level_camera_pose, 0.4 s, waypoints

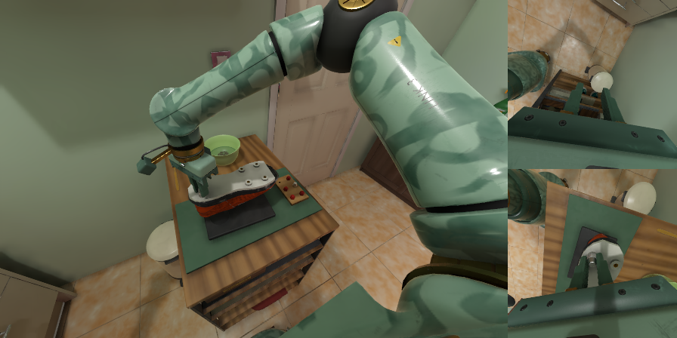R -140 343 292, -1 100 0, -82 0 58, 16. L -547 290 91, -11 99 9, -59 -14 79, 34. Base. Head -26 43. Camera 552, 0 68 74, 100 0 0
R465586323499600500418500558016 L363573273489599509441486579034 B500500500 E500500

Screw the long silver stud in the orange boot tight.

R465586323500600500419500559026
